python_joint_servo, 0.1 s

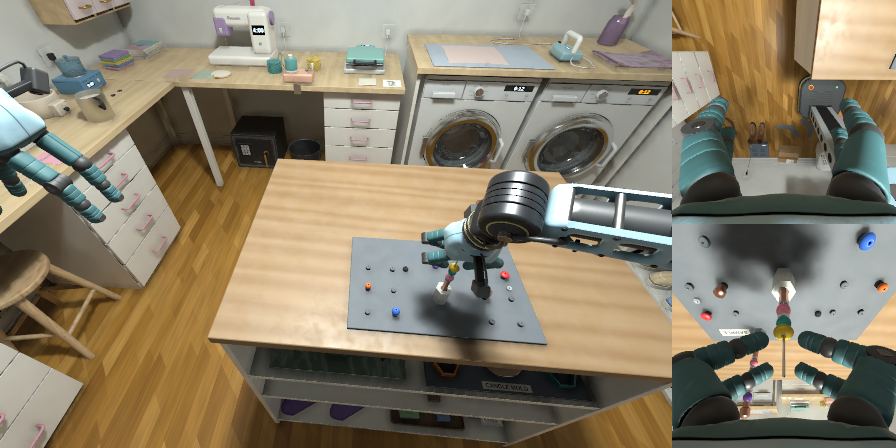R joints 104 53 -111 119 -108 69 161, 492 -181 118, 37 0 -93, 0 100 0, 25, tips 19 -21 109, 19 20 109, -19 20 109, -19 -20 109. L joints 2 116 18 108 121 -100 114, 375 381 323, 0 0 -100, 0 -100 0, 112, tips 19 66 131, 19 -66 131, -19 -66 131, -19 66 131. Torso joints 721. Base. Camera 133 8 563, 69 6 -72, 9 -100 0
right.servo_j([1.820, 0.919, -1.931, 2.078, -1.885, 1.211, 2.802])
right.gripper.move(0.025)
right.move_thumb(0.019, -0.021, 0.109)
right.move_index(0.019, 0.020, 0.109)
right.move_middle(-0.019, 0.020, 0.109)
right.move_ring(-0.019, -0.020, 0.109)
left.servo_j([0.043, 2.020, 0.314, 1.880, 2.116, -1.743, 1.991])
left.gripper.move(0.112)
left.move_thumb(0.019, 0.066, 0.131)
left.move_index(0.019, -0.066, 0.131)
left.move_middle(-0.019, -0.066, 0.131)
left.move_ring(-0.019, 0.066, 0.131)
torso.move(0.721)
base.move(0.000, 0.000, 0.000)

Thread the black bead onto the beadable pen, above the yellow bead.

right.servo_j([1.824, 0.922, -1.928, 2.078, -1.880, 1.214, 2.798])
right.move_middle(-0.019, 0.020, 0.108)
right.move_ring(-0.019, -0.021, 0.109)
